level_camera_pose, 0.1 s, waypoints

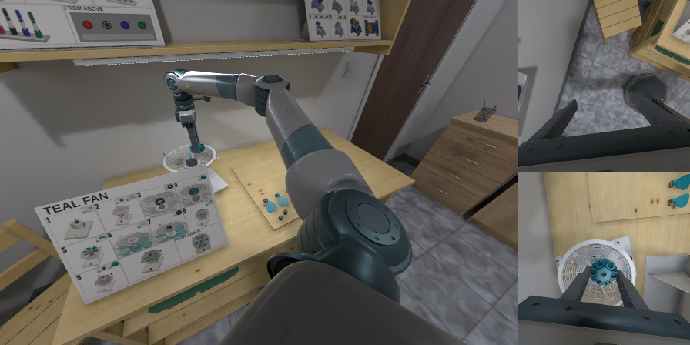R -274 404 661, 1 100 -1, 27 -1 -96, 60. L -568 221 -341, 0 100 0, 56 0 83, 128. Base. Head -56 40. Camera 606, 0 64 76, 100 0 0
R431601415501600499527499404060 L358555165500600500556500583128 B500500500 E500500

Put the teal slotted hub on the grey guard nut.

R422602415500600500522500402050
